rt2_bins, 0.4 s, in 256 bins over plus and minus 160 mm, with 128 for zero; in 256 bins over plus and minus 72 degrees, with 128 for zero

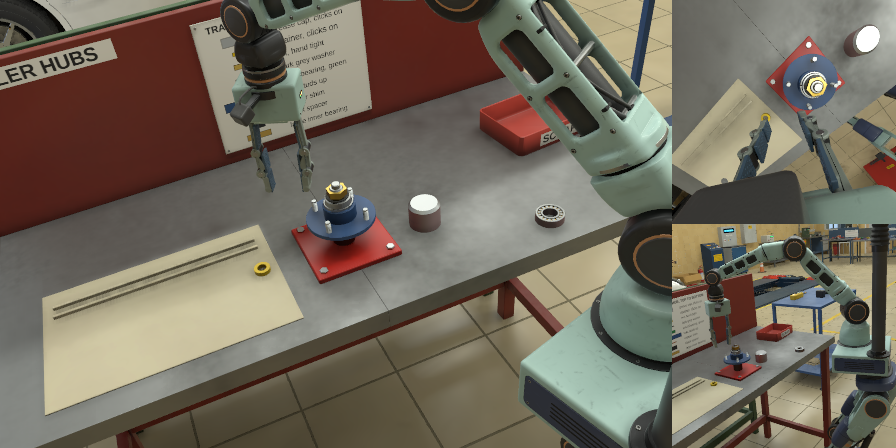R 582 180 1031, 1 0 -100, -69 -72 -1, 50. Base. Camera -215 567 1619, 68 -39 -62, -59 -80 -13

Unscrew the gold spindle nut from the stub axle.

0 113 75 123 129 128 97 163 128 128 128
